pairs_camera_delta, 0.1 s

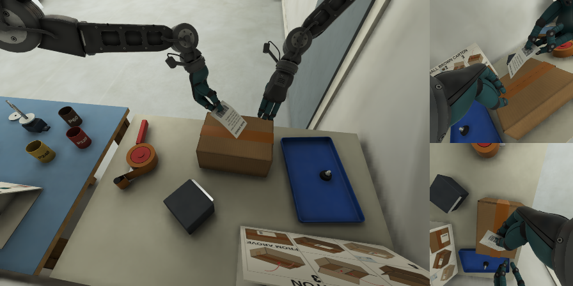R 12 -108 635, 72 69 0, -30 32 90, 0, tips 15 40 124, 24 50 126, 6 52 124, -10 43 56. L 162 -105 675, -15 63 76, 35 -68 64, 13, tips 15 -33 125, 21 -60 126, 4 -61 125, -12 -62 122. Base. Camera 1482, -4 -58 -81

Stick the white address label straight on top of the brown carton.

R: position x=+5 y=-12 z=+12 rotation rx=-0.1 ry=-5.5 rz=-7.7 thumb thumb_x=+1 thumb_y=+9 thumb_z=-3 index index_x=-1 index_y=-5 index_z=-2 middle middle_x=+0 middle_y=-4 middle_z=-2 ring ring_x=+0 ring_y=+0 ring_z=+0 | L: position x=+0 y=+0 z=+0 grip=+1 thumb thumb_x=+0 thumb_y=+0 thumb_z=+0 index index_x=+0 index_y=+0 index_z=+0 middle middle_x=+0 middle_y=+0 middle_z=+1 ring ring_x=+0 ring_y=+0 ring_z=+0 | base forward=+0 left=+0 turn_left=+0.0
